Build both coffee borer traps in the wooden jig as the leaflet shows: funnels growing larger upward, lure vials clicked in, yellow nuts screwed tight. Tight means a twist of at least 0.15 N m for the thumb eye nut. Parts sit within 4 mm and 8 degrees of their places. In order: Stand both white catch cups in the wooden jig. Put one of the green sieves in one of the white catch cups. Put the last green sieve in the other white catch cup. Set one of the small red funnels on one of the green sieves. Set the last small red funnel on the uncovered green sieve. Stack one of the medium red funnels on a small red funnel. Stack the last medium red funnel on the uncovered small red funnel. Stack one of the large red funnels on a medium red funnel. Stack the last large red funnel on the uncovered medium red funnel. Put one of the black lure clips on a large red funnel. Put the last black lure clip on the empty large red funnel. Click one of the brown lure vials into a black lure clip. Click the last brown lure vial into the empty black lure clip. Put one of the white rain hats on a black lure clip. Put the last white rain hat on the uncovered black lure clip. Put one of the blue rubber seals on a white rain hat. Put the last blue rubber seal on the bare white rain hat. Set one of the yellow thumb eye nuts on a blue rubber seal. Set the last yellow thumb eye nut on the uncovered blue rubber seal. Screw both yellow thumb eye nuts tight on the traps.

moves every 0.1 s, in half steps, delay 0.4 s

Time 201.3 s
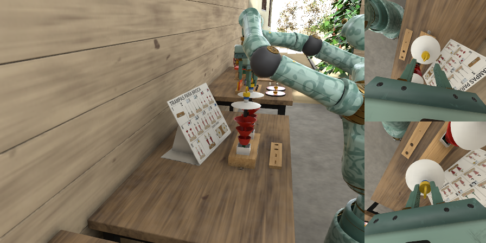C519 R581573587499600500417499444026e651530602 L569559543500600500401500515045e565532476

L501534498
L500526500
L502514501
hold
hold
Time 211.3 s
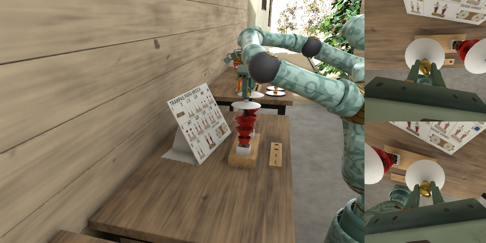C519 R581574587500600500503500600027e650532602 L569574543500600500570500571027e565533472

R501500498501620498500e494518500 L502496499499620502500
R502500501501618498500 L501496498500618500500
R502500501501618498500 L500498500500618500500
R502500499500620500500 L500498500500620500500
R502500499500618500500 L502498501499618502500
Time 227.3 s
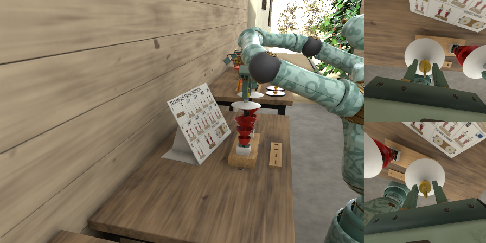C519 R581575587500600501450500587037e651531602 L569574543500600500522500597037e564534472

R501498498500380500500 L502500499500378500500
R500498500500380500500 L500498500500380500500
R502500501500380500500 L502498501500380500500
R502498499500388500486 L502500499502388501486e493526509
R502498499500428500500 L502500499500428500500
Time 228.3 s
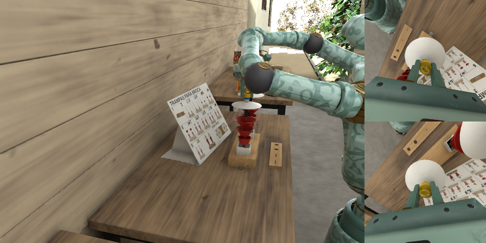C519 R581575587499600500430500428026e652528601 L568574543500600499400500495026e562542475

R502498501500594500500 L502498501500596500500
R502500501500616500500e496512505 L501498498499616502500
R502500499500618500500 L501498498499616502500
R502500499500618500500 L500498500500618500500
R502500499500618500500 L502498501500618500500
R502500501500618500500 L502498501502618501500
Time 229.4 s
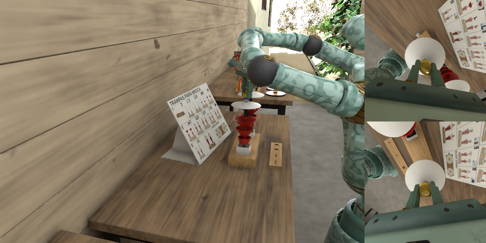C519 R581575587500600500423500564026e651531602 L569575543500600500488500599026e564535473

R502500499500616500500e495512505 L502498501500618500500
R502500501500616500500 L502498501499618502500
R502500501501618498500 L501498498500618500500
R502500501501618498500 L501498498500616500500
R501500498501618498500 L501498498500618500500
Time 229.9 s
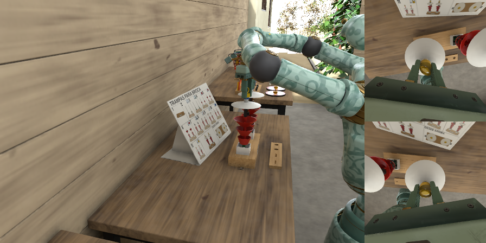C519 R581575587500600500519500598026e651533603 L569575543500600500581500559026e565532472

R502500499502618501500 L502498501499618502500
R502500499502618501500e496516505 L502498501499618502500
R502500499500618500500 L502498501500618500500
R501500498499618498500 L500500500500618500500
R501500498501610498500 L501500498500610500500
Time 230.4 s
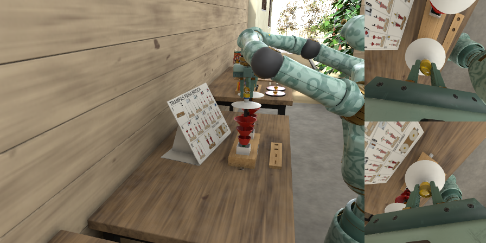C519 R581575587500600499595500531026e650535603 L569575543501600500591499458026e566529472

R502500499500570500500 L502498499500572500500
R502500499500528500511 L502498501500528500514
R502500501 L502498501500504500511
hold
hold
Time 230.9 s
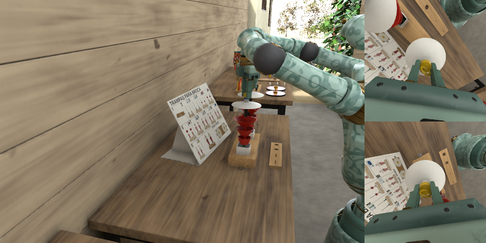C519 R581575587500600500577500436026e649538604 L569575543501600500513499401026e567527471

R502498501500494500500 L501500498500494500500
R502498501500462500500 L500500500500462500500
R501498498500428500500 L502500501502428501500
R501498498500410500500 L502498501502410501500
R501498498500406500500 L501498498500408500500
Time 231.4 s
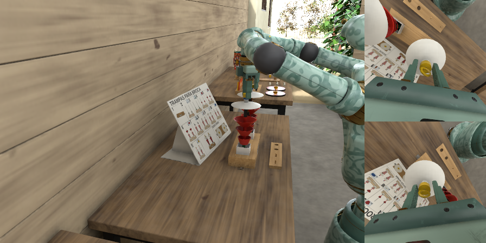C519 R581575587500600500573500432037e649538604 L569575543501600500508499400037e567527472

R502498501500406500500 L501498498500406500500
R502498501500408500500 L502500499500406500500
R502498501500406500500 L502500499500406500500
R501498498500412500484 L500498500500412500484
R501500498500444500500 L500498500500444500500
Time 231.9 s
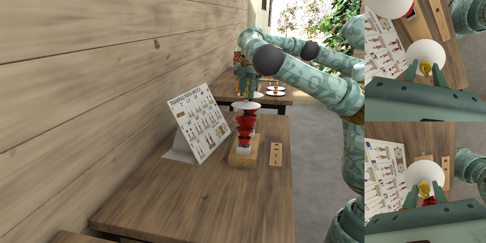C519 R581575587500600500600500494037e650535603 L569575543501600500569500427037e566529471

hold
hold
hold
hold
hold
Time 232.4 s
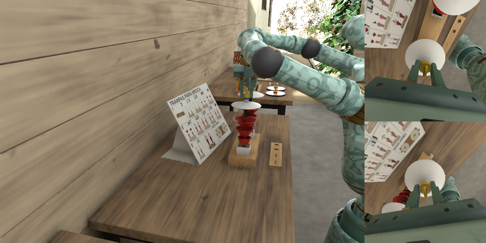C519 R581575587501600500582499557027e650534603 L568575543500600500599500486027e566530472

hold
R502500501
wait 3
R500500500500544500500 L502500499500544500500
R500500500500588500500e495516503 L502500499500588500500
R500500500500608500500 L500500500500608500500
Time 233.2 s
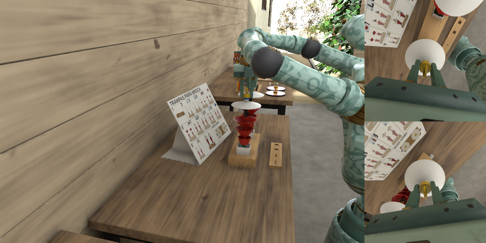C519 R582575587500600500582499557027e650534603 L569575543500600500599500486027e566530472

R502500501500604500500 L500500500500604500500
R502500499500568500500 L502500501500568500500
hold
R502500499500506500500 L501498498500504500500
hold
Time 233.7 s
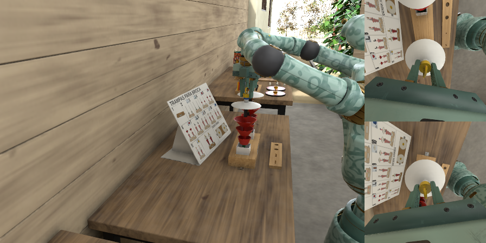C519 R581575587500600500600500493028e650536603 L568575543501600500568499427027e567528471

R502500501
R502500501500504500500 L502500501499506502500
R502500501500524500500 L502500501499534502500
R502500501501548498500 L502498501500564500500
R500500500501560498500 L500498500500578500500
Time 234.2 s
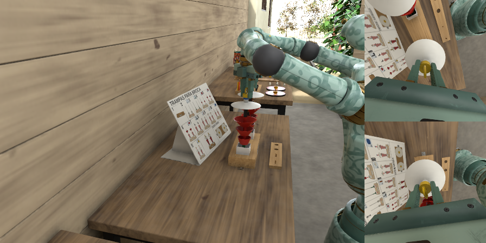C519 R581575587500600500598500481027e650537604 L569575543501600500559499419026e567528471

R501500498500556500500 L500498500500578500500
R502500499500538500500 L500498500499552502500
L502498501500522500500
hold
hold
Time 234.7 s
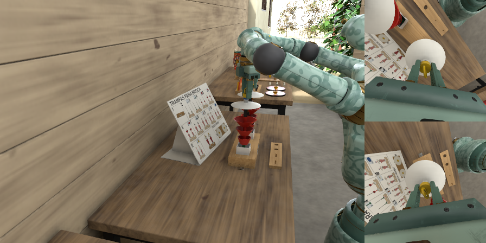C519 R581575587500600500584500446026e649538604 L569575543501600499513499401026e567527472

R502500499500502500521 L502498499502502501520
hold
hold
L500500500
R500494500 L500496500
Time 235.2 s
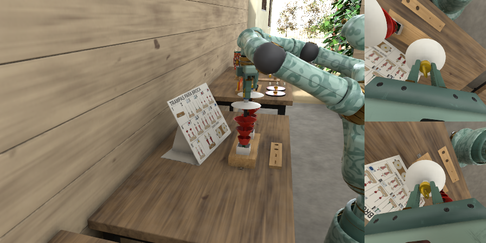C519 R581575587500600500581500441025e649538604 L569575543501600499504499400028e567527471

R500476500 L500476500
R502452499 L502452499
R502432499 L503432497
R506422500500500500503 L502422494500500500503
R520430504 L501428482
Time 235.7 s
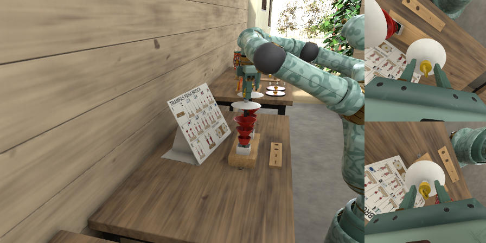C519 R581574587500600500580500440047e649537603 L568573543501600500503500400046e568526471

R537442508500500500510 L502442463499500502507
R563456514 L503454437
R579464516500500500504 L505464418498500499504
R575474515 L505474424
R555482511 L503482445
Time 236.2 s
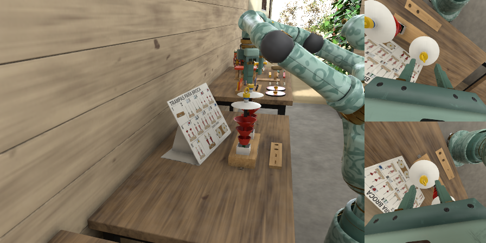C519 R585556588500600500580500440057e652526599 L569556539500600500503500400056e573517469

R529492506 L502492471
L501498490
L501500498500500500500
hold
R502498499
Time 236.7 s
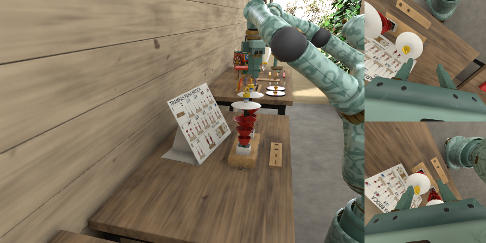C519 R600550591499600500580501440061e664522611 L569550524500600500503500400060e575516455

hold
hold
hold
hold
hold
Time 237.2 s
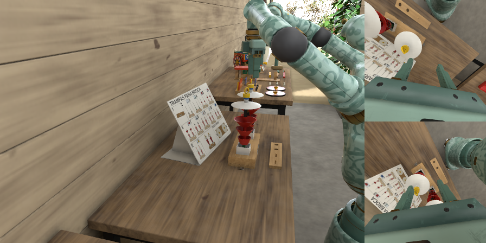C519 R601550591500600500580500440061e665522611 L569550524501600500503500400060e575516455

hold
hold
hold
hold
hold
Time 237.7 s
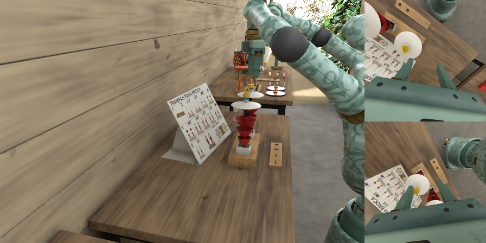C519 R601550591500600500580500440061e665522611 L569550524501600500503500400060e575516455

done
